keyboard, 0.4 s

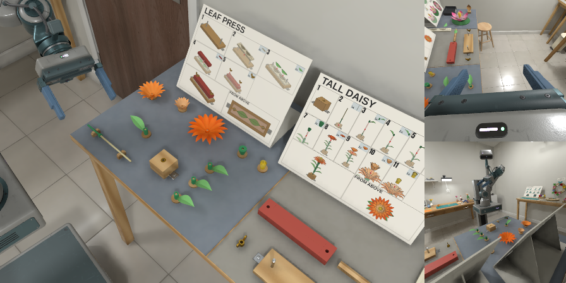R -270 619 608, 51 49 -71, -75 -16 -64, 110. Camera 1793, 0 78 63, 100 0 0

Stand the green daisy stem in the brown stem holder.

> a2 f7 w3 i16 e6 l5
